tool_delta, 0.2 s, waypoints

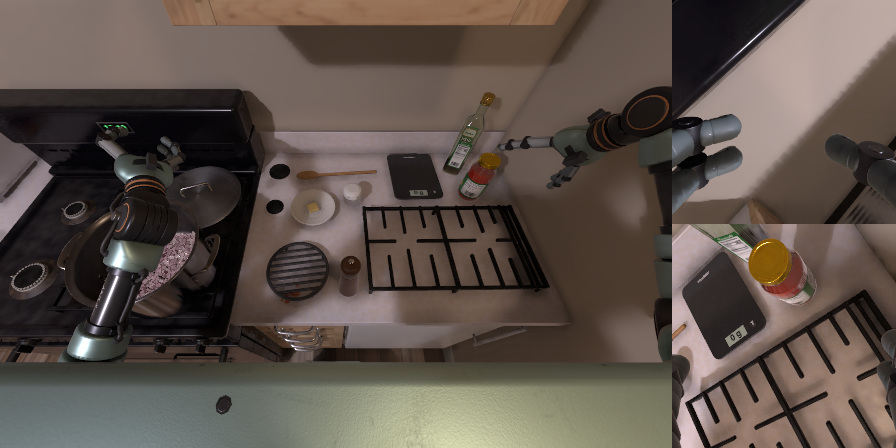R 461 435 448, -10 88 46, 84 33 -44, 126, tips 0 -75 146, 12 74 147, -12 74 147. L -406 357 447, -39 0 92, -66 -70 -28, 53, tips 0 35 137, 12 -35 136, -12 -35 136. Base. Head 0 57. Camera 1621, 0 84 54, 100 0 0

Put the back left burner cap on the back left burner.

R503504496498500503500i500500500m500500500 L506485507504510471505t500502499i500498500m500498500 B500500500
